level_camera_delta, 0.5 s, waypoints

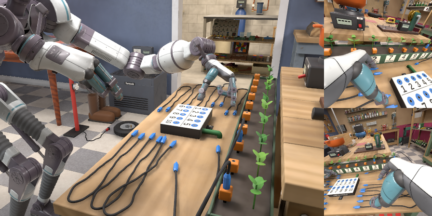R -146 215 664, 39 77 51, 81 -1 -59, 50, tips 22 10 154, 21 106 154, 9 55 93. L 206 360 1006, -29 77 -58, -92 -5 39, 71, tips 21 5 153, 21 -120 155, 9 -54 93. Base. Camera 409, 0 37 93, 100 0 0

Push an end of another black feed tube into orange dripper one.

R500500500500500500501t500500500m500500500 L496512488500500500499t500500500i500500500m500500500 B500500500
